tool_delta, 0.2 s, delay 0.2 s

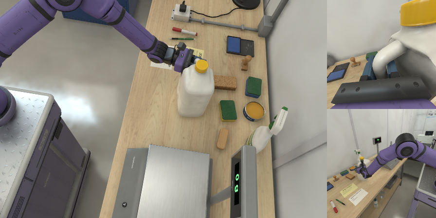R 215 813 618, 94 0 -33, -33 1 -94, 25. Camera 993, 7 89 46, 100 -7 0

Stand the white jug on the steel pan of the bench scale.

R518518506500500509484
